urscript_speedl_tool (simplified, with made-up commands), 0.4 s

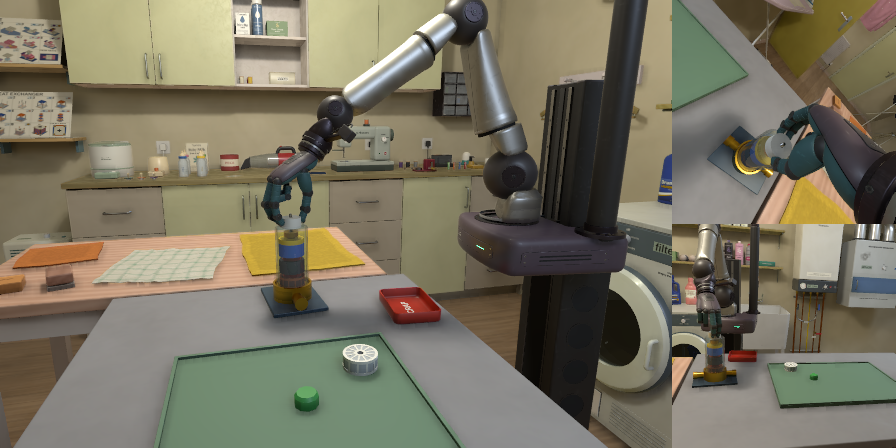R -94 184 868, 0 100 0, -88 0 -47, 33, tips 15 22 124, 24 70 125, 7 69 125, -10 40 62, -21 40 56. Base. Camera 1187, 0 22 97, 100 0 0

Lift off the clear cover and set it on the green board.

speedl(in_tool([0.002, 0.001, -0.123, 0.00, 0.00, 0.00]), a=5)
rq_move(207)
set_thumb([0.000, 0.000, 0.000])
set_index([0.000, 0.000, 0.000])
set_middle([0.000, 0.000, 0.000])
set_ring([0.000, 0.002, -0.010])
set_little([-0.002, 0.003, -0.008])
set_base([0.000, 0.000, 0.000])
